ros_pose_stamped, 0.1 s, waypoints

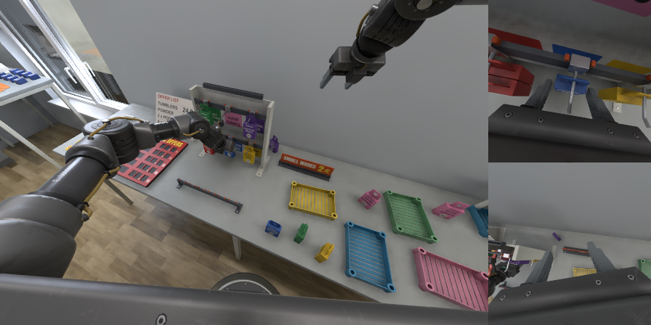R 661 -249 468, 58 0 -82, 0 -100 0, 66. L 717 119 115, 54 -20 -82, -34 -94 0, 66. Base. Camera 129 4 691, 65 4 -76, 6 -100 0
right_pose: {position: {x: 0.6605, y: -0.2486, z: 0.4684}, orientation: {x: 0.953, y: 0.002, z: 0.302, w: 0.001}}
right_gripper: {position: 0.0662}
left_pose: {position: {x: 0.7165, y: 0.1194, z: 0.1151}, orientation: {x: 0.938, y: -0.164, z: 0.300, w: 0.052}}
left_gripper: {position: 0.0663}
base: {forward: 0.0000, left: 0.0000, turn_left: 0.000}

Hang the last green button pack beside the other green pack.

right_pose: {position: {x: 0.6601, y: -0.2480, z: 0.4685}, orientation: {x: 0.953, y: 0.000, z: 0.302, w: 0.001}}
left_pose: {position: {x: 0.6753, y: 0.1270, z: 0.1199}, orientation: {x: 0.939, y: -0.170, z: 0.295, w: 0.051}}
base: {forward: -0.0001, left: 0.0000, turn_left: 0.000}
